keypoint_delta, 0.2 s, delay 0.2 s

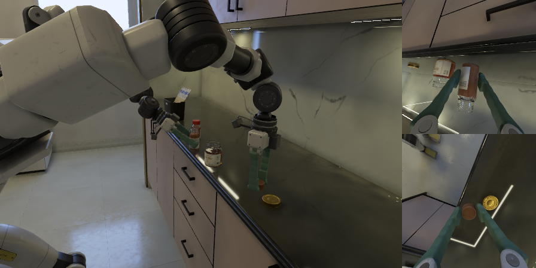R 174 380 725, -1 100 0, 59 1 81, 37. L -15 416 1154, 81 57 -10, 12 1 99, 40. Camera 477, 1 31 95, 100 -3 0

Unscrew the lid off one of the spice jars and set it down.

R577556452506500511503499490 L535515565489499532512499549
